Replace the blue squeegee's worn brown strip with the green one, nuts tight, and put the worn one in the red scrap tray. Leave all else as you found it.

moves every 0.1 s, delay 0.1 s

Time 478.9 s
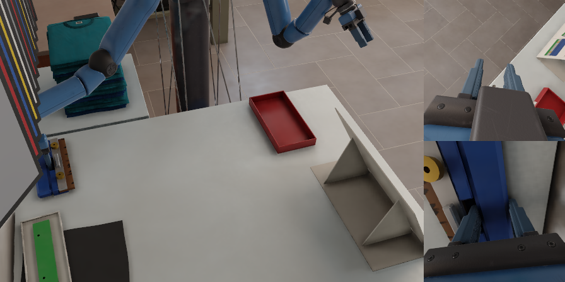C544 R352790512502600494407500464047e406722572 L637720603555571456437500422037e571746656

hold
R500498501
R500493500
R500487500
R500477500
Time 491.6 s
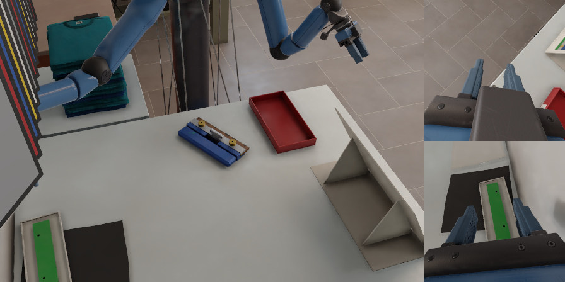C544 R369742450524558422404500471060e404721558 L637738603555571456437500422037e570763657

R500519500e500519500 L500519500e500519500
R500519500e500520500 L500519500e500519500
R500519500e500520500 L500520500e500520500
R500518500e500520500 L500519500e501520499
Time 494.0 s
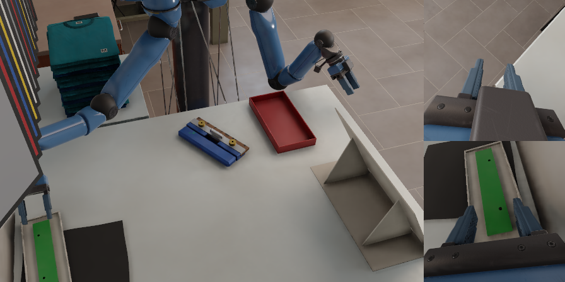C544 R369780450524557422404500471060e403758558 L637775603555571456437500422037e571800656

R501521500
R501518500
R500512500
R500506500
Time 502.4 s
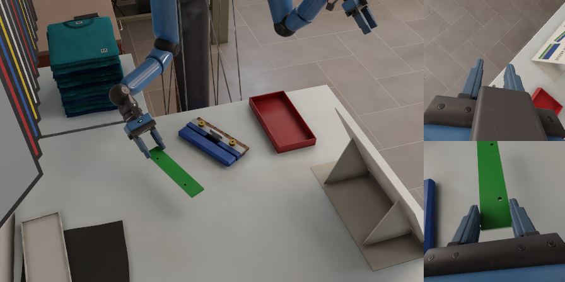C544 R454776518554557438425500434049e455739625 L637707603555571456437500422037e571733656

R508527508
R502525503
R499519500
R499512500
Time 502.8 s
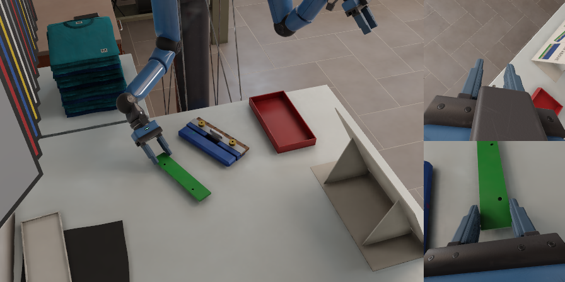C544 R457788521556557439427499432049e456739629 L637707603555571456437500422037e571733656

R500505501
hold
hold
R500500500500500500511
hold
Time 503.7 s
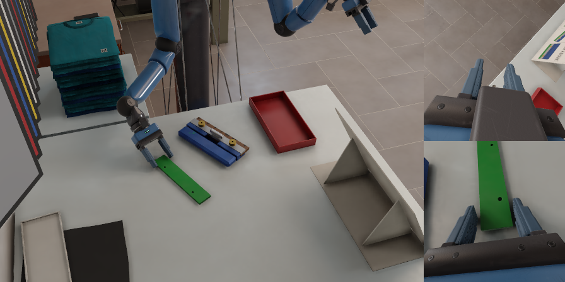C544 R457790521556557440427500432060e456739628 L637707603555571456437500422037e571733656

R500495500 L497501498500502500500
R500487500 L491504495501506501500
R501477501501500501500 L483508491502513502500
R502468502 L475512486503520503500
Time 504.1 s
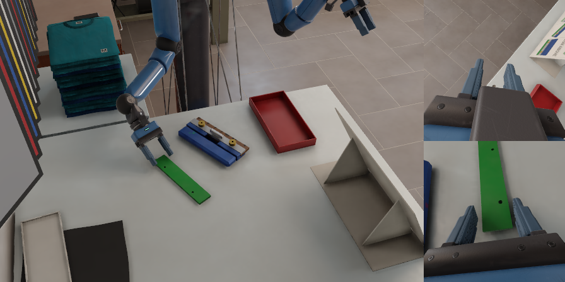C544 R457786521555557440427500432060e456739628 L634708601551572453432500427037e571733656

R507470506503499503500 L467516482504526503500
R510483507505499504500 L460520479505531503500
R507495504503499502500 L466517483504526502500
R502500501 L483508491501513501500
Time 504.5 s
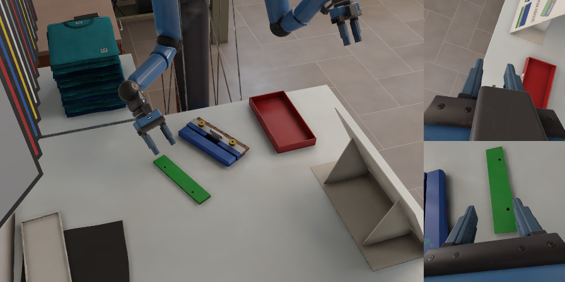C544 R460776524553563443427500432060e457738632 L619716593527577442409501459037e568734658

R500500500500500500500
hold
hold
hold
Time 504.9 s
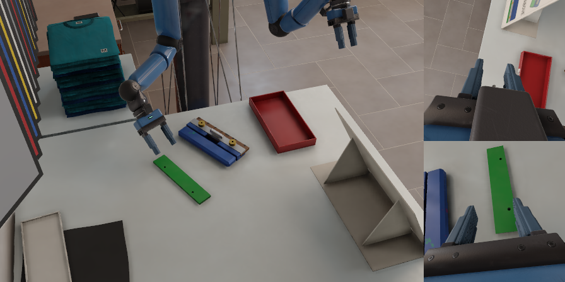C544 R460776524553563443427500431060e457738632 L617717591522577441406501465037e567735658

R502500500502500502477 L495502497501504500500
R504499501504499504500 L487506494502509500500
R508498501507499507500 L479510489502516499500
R511497502510499509500 L471514485502523497500
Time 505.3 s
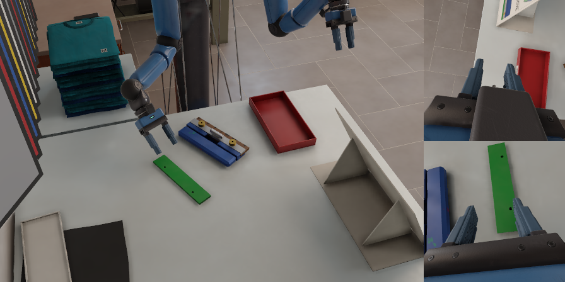C544 R461776524551568447428500431060e457738632 L613719589517578440403501475037e566735658

R512497503512499510500 L463518482503529496500
R512497503512499512500 L458522480504533494500
R513496504512498512500 L457522479504534493500
R514496508513498512500 L457522479504534492500
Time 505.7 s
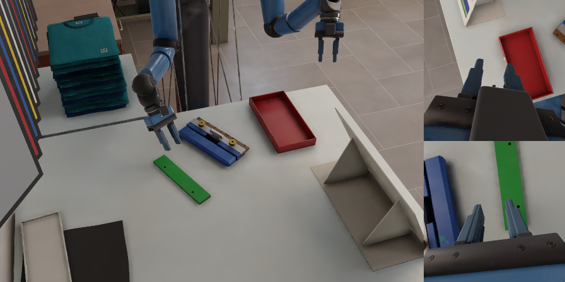C544 R467775526538584461429499430037e454739628 L596728581495581442403509521037e562736658

R516496516512498512500 L457522480504535490500
R519497525512498512500 L457523480504534490500
R521498536512497511500 L458522481504534489500
R522498544511496510500 L459522481503534489500
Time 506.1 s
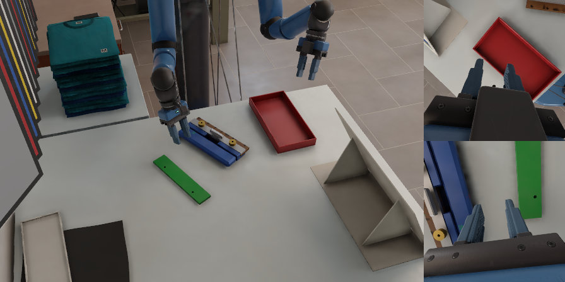C544 R475773534522595478431499428037e453739623 L577738571480587455429519568037e558735655

R523499548510496510500 L459522481504533489500
R522499547509496510500 L459522481504533488500
R519499541507496508500 L460522481504533489500
R516499534506497506500 L461523481505533489500
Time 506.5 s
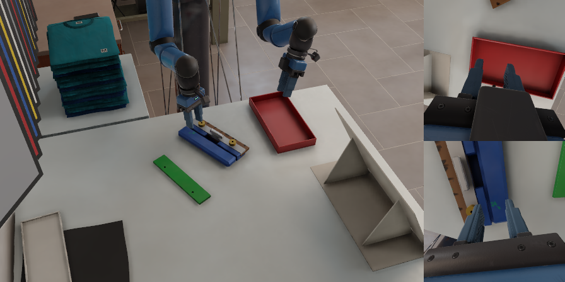C544 R484773555507599492435499424037e450739629 L559748563477593472477523595037e554734647

R512500525504498504500 L461523481505533489500
R508500515501498501500 L461522480505534489500
R504500507 L462521480505534490500
L462521480503534490500
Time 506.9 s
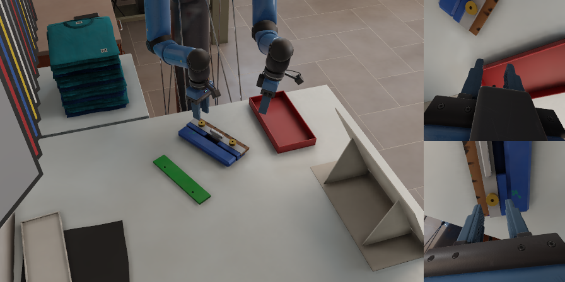C544 R489773564502600496438498422037e447738631 L541759554484598491531513594037e548729636

L462521480501534491500
L463521479501533492500
L468518481501530493500
L474514485501525495500
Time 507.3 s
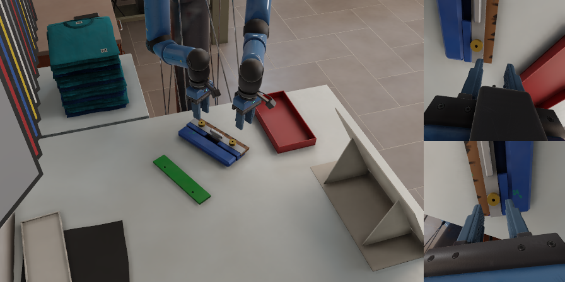C544 R489773564502600496438498422037e447738631 L525769545496600501575503566037e539722624

L481510489499517497500
L488506492498510499500
L495503496499505500500
L499500499
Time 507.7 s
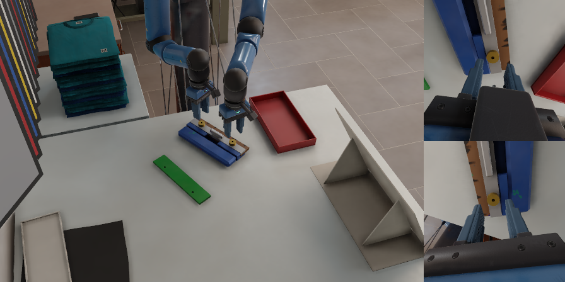C544 R489773564503600496438499422037e447738631 L517773540500600501589499546037e533717618

hold
hold
R500507501502500502500 L500507500499500500500
R500515502504500503500 L500515500
R501522501 L500522500
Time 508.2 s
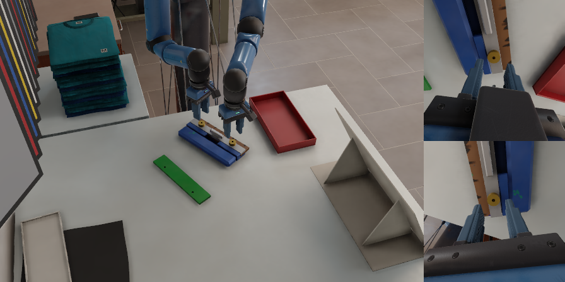C544 R489774564501600497438499422037e447738631 L517774540500600500589500546037e533717618

R501526500 L500524499
R500522501 L500521500
R499515501 L500514500
R500507501 L500507500
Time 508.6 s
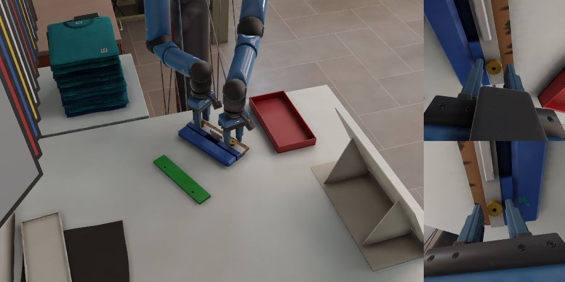C544 R489784565500600500438500422037e447738631 L517784540500600501589499546037e533716617

R500502500
hold
hold
R500499500500500500477 L500500500500500501477
hold
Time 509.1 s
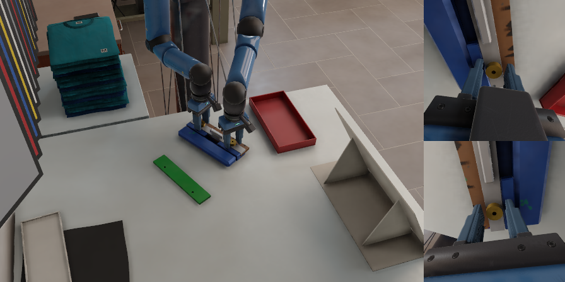C544 R489786565500600500438500422037e446738632 L517786540500600500589500546037e533716617

hold
hold
hold
L500499501
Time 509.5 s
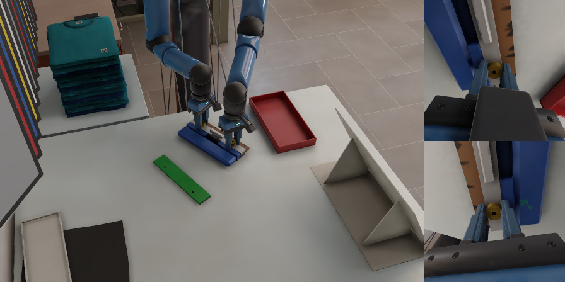C544 R489786565500600500438500422024e446738632 L517786540499600500589500546023e533716617

R500500500500497500500 L500499501500496499500
R500500500500477500500 L499499500500477499500
R500500500500456500500 L499499500500457500500
R501500500500448500500 L499499500500447500500
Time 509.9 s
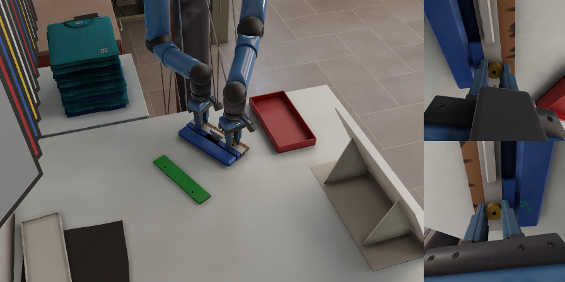C544 R489786565500600500450500413024e446738632 L517786540500600500581500559023e533716617

R501499500500446500500 L499499500500446500500
R501499500500446500500 L499499500500446500500
R501499500500446500500 L499499500500446500500
R501499500500446500500 L499499500500446500500
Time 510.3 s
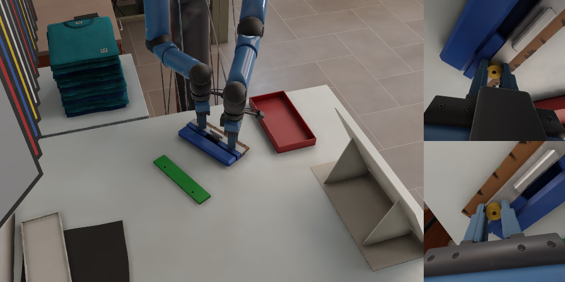C544 R489786565500600500529500404024e446738632 L517786540500600500512500599023e533716618

R500499500500446500500 L499499500500446500500
R500499500500446500500 L499499500500446500500
R500499500500446500500 L499499499500446500500
R500499500500446500500 L499499499500446500500
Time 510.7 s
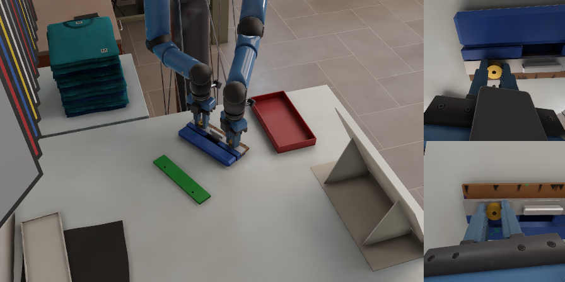C544 R489786565500600500591500458024e446738632 L517786540500600500434500575023e533716618

R500499500500447500500 L500499500500447500500
R500499500500446500500 L500499500500447500500
R500499500500446500500 L500499500500446500500
R500499500500446500500 L500499500500446500500
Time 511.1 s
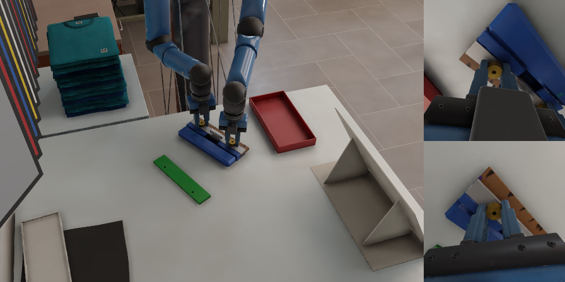C544 R489786565500600500592500538024e446738631 L517786540500600500400500503023e533716618

R500499500500446500500 L500499500500446500500
R500499500500446500500 L501499500500446500500
R500499500500446500500 L501499500500446500500
R500499501500447500500 L501499500500446500500
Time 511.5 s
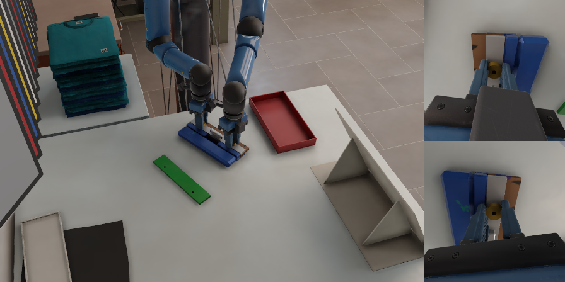C544 R489786565500600500534500594024e447738631 L517786540500600500431500428023e533716618

R500499501500446500500 L500499500500446500500
R500499501500446500500 L500499500500446500500
R500499501500446500500 L500499501500446501500
R500499501500446500500 L500499501500446501500
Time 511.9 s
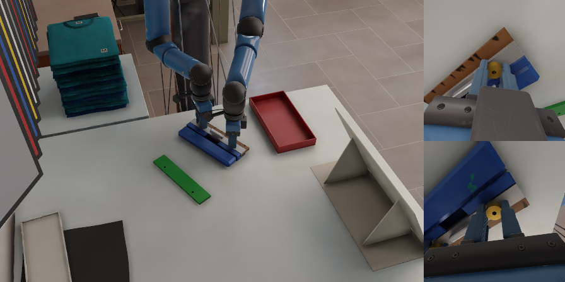C544 R489786564500600500453500588024e447738631 L517786540500600500507500400023e533716617

R500499501500446500500 L500499501500446500500
R500499500500446500500 L500499501500446500500
R500499500500450500500 L500499501500450500500
R500499500500469500500 L500499500500469500500
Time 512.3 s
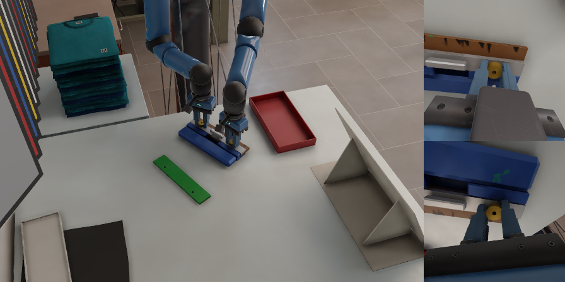C544 R489786565500600500403500525024e446738631 L517786540500600500579500438023e533716618

hold
hold
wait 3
R500498500 L499498500
hold
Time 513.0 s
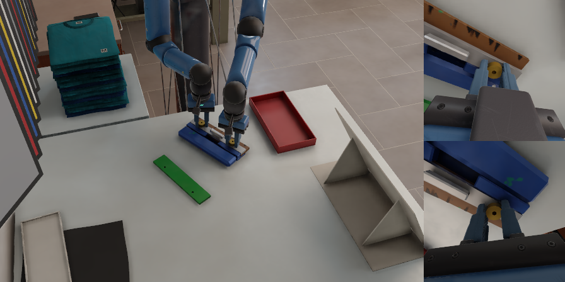C544 R489786565500600500400500498024e446738631 L517786540500600500592500461023e533716618

hold
R500498500500500500510 L500498501500500501511
hold
hold
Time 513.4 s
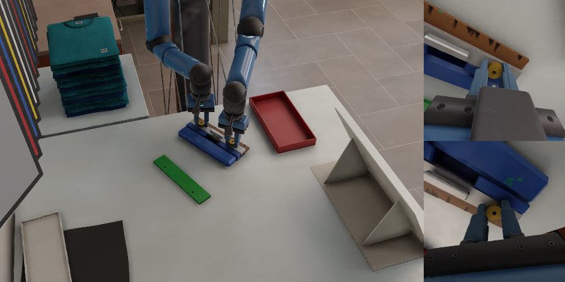C544 R489786564500600500400500498024e446738631 L517786540500600500592500461023e533716617

hold
hold
R500500501
R500500501500505500500 L500501500500505500500
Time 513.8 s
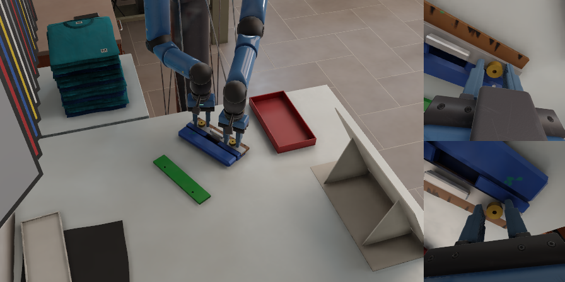C544 R489785564500600500400500498034e447738631 L517785540499600500592501461034e533716618

R500500501500523500500 L500500500500523500500
R500500500500542500500 L500499500500542500500
R500500500500550500500 L500499500500550500500
R500500500500550500500 L500500500500551500500
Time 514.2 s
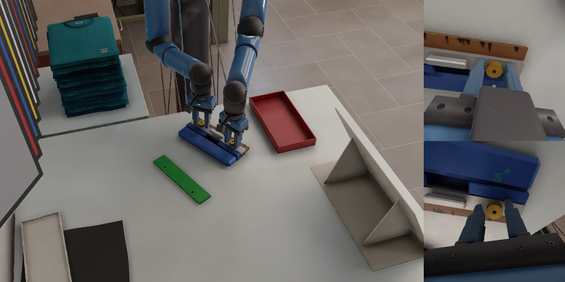C544 R489785565500600500409500541034e446738631 L517785540499600500567500425034e533716617

R500500500500550500500 L500500500500550500500
R500499500500551500500 L500500500499550500500
R500499500500551500500 L500500501499551500500
R500500501500551500500 L500500501500551500500
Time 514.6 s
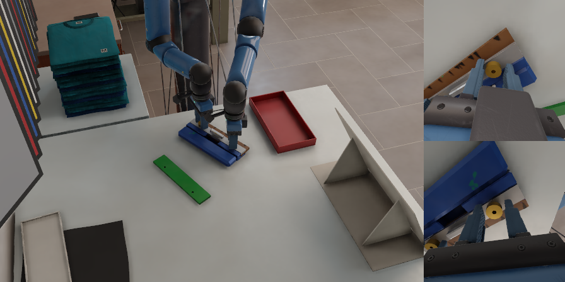C544 R489785565500600500465500594034e446738631 L517785540500600500495500400034e533716617

R500500501500551500500 L500499500500551500500
R500500500500550500500 L500499500500550500500
R500500500500550500500 L500500500500550500500
R500499500500551500500 L500500500500551500500
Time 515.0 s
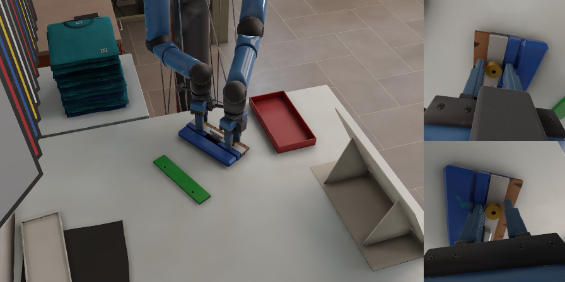C544 R489785565500600500541500591034e446738631 L517785540500600500426500433034e533716618

R500499500500551500500 L500500500500551500500
R500500500500551500500 L500500500500551500500
R500500500500551500500 L500499500500551500500
R500500500500551500500 L500499500500551500500
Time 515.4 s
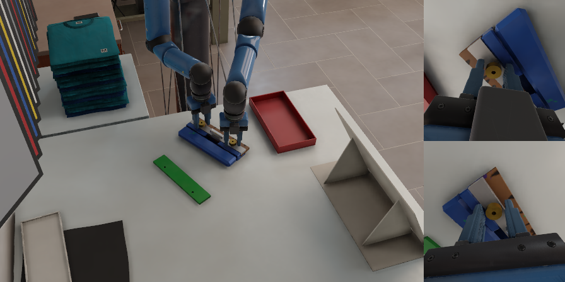C544 R489785565500600500594500535034e446738631 L517785540500600500400500506034e533716617

R500500500500550500500 L500500500500551500500
R500499500500550500500 L500500500500550500500
R500499500500551500500 L500499500499550500500
R500500500500551500500 L500499501499551500500
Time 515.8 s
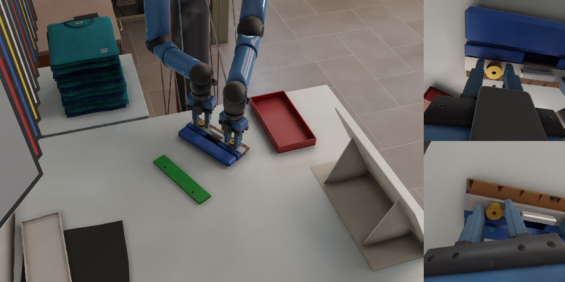C544 R489785565500600500591500459034e447738631 L517785540500600500433500574034e533716617

R500500501500551500500 L500500501500551500500
R500500501500551500500 L500500500500551500500
R500500500500550500500 L500500500500551500500
R500500500500550500500 L500500500500551500500
